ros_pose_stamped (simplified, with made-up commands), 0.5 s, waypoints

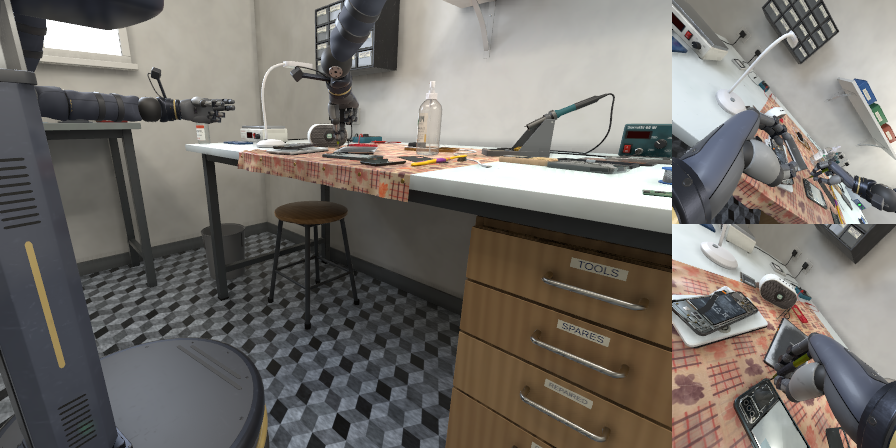R 588 -110 817, 17 9 -98, 87 46 19, 1, tips 15 38 123, 24 58 125, 6 51 123, -10 42 56, -22 42 51. L 469 230 905, 29 -96 0, -96 -29 -1, 35, tips 15 -22 124, 24 -72 125, 6 -72 125, -10 -40 66, -22 -39 59. Base. Camera -222 -693 856, 77 56 -29, 59 -81 0
right_pose: {position: {x: 0.5880, y: -0.1101, z: 0.8167}, orientation: {x: 0.514, y: 0.853, z: 0.082, w: 0.050}}
right_gripper: {position: 0.0011}
right_thumb: {thumb_x: 0.0153, thumb_y: 0.0380, thumb_z: 0.1232}
right_index: {index_x: 0.0237, index_y: 0.0576, index_z: 0.1254}
right_middle: {middle_x: 0.0064, middle_y: 0.0507, middle_z: 0.1231}
right_ring: {ring_x: -0.0101, ring_y: 0.0419, ring_z: 0.0562}
right_little: {little_x: -0.0218, little_y: 0.0416, little_z: 0.0514}
left_pose: {position: {x: 0.4695, y: 0.2300, z: 0.9052}, orientation: {x: 0.567, y: -0.422, z: 0.570, w: 0.419}}
left_gripper: {position: 0.0349}
left_thumb: {thumb_x: 0.0154, thumb_y: -0.0221, thumb_z: 0.1241}
left_index: {index_x: 0.0236, index_y: -0.0720, index_z: 0.1252}
left_middle: {middle_x: 0.0060, middle_y: -0.0719, middle_z: 0.1253}
left_ring: {ring_x: -0.0097, ring_y: -0.0399, ring_z: 0.0657}
left_little: {little_x: -0.0216, little_y: -0.0385, little_z: 0.0593}
base: {forward: 0.0000, left: 0.0000, turn_left: 0.000}

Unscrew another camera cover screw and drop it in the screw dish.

right_pose: {position: {x: 0.5882, y: -0.1112, z: 0.8066}, orientation: {x: 0.318, y: 0.944, z: 0.086, w: 0.026}}
right_gripper: {position: 0.0000}
right_thumb: {thumb_x: 0.0171, thumb_y: 0.0534, thumb_z: 0.1167}
right_index: {index_x: 0.0220, index_y: 0.0473, index_z: 0.1215}
right_middle: {middle_x: 0.0060, middle_y: 0.0464, middle_z: 0.1209}
right_ring: {ring_x: -0.0105, ring_y: 0.0415, ring_z: 0.0567}
right_little: {little_x: -0.0211, little_y: 0.0407, little_z: 0.0521}
left_pose: {position: {x: 0.4712, y: 0.2304, z: 0.9043}, orientation: {x: 0.568, y: -0.421, z: 0.569, w: 0.420}}
left_gripper: {position: 0.0346}
left_thumb: {thumb_x: 0.0156, thumb_y: -0.0221, thumb_z: 0.1244}
left_index: {index_x: 0.0236, index_y: -0.0715, index_z: 0.1252}
left_middle: {middle_x: 0.0060, middle_y: -0.0720, middle_z: 0.1253}
left_ring: {ring_x: -0.0098, ring_y: -0.0399, ring_z: 0.0657}
left_little: {little_x: -0.0214, little_y: -0.0390, little_z: 0.0587}
